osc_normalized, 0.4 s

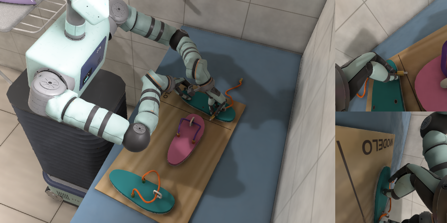R 477 142 831, 77 -1 -64, 1 100 0, 12, tips 12 21 104, 12 56 105, 6 36 61. L 594 82 838, 2 -17 -99, -100 -9 0, 0, tips 12 -31 106, 14 -45 106, 6 -36 57. Base. Camera 683 -774 1874, -20 60 -78, 94 35 3

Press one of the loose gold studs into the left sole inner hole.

[0.000, 0.000, 0.000, 0.000, 0.000, 0.000, 0.64, 0.000, 0.000, 0.000, 0.000, 0.000, 0.000, 0.000, 0.000, 0.000, -0.020, -0.047, 0.021, -0.050, 0.013, -0.265, 1.00, 0.000, 0.000, 0.000, 0.005, 0.006, -0.002, 0.000, -0.006, -0.007, 0.000, 0.000, 0.000]
